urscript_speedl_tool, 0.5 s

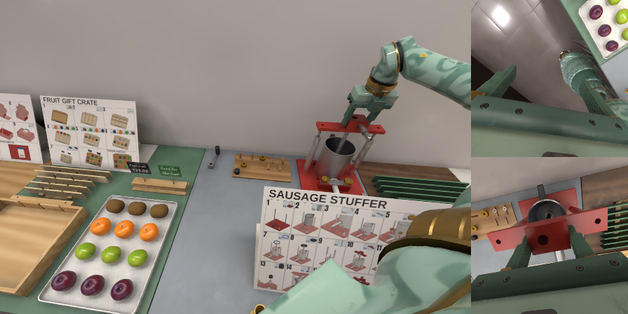R 400 352 535, 1 99 14, 100 0 -9, 60. L -511 282 -79, 0 100 1, 87 0 49, 110. Base. Camera 625, 0 69 72, 100 0 0

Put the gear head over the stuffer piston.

speedl(in_tool([-0.004, 0.001, 0.026, 0.00, 0.00, 0.00]), a=5) # right
rq_move(140) # right
speedl(in_tool([0.000, 0.000, 0.000, 0.00, 0.00, 0.00]), a=5) # left
rq_move(0) # left
set_base([0.000, 0.000, 0.000])
